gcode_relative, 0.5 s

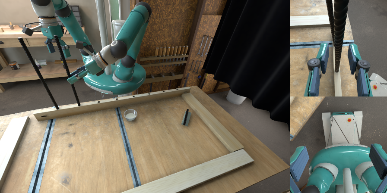R 437 38 254, 0 0 -100, 0 -100 0, 96. L 514 196 212, 55 -67 -50, -77 -64 0, 33. Camera 830 672 514, -72 -30 -62, -43 90 6

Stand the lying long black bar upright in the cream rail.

T2 G91 G1 X-4.8 Y6.1 Z3.9 A0.0 B0.0 C0.0 S40.1
